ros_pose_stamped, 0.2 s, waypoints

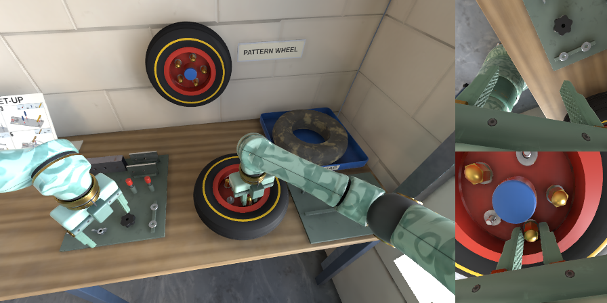R 440 -126 98, 0 0 -100, 18 -98 0, 24. L 374 227 187, -1 0 -100, 77 -64 0, 87. Base. Head -9 47. Camera 110 -12 675, 67 -10 -73, -15 -99 0
right_pose: {position: {x: 0.4400, y: -0.1261, z: 0.0979}, orientation: {x: 0.996, y: 0.091, z: 0.001, w: 0.001}}
right_gripper: {position: 0.0235}
left_pose: {position: {x: 0.3740, y: 0.2270, z: 0.1868}, orientation: {x: -0.904, y: -0.427, z: 0.003, w: 0.000}}
left_gripper: {position: 0.0866}
base: {forward: 0.0000, left: 0.0000, turn_left: 0.000}
head: {pan: -0.151, tilt: 0.822}

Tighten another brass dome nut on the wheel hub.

right_pose: {position: {x: 0.4396, y: -0.1266, z: 0.0979}, orientation: {x: 0.941, y: 0.340, z: -0.004, w: 0.004}}
right_gripper: {position: 0.0242}
left_pose: {position: {x: 0.3740, y: 0.2269, z: 0.1869}, orientation: {x: -0.904, y: -0.427, z: 0.001, w: 0.003}}
base: {forward: -0.0006, left: 0.0004, turn_left: 0.000}
head: {pan: -0.154, tilt: 0.821}
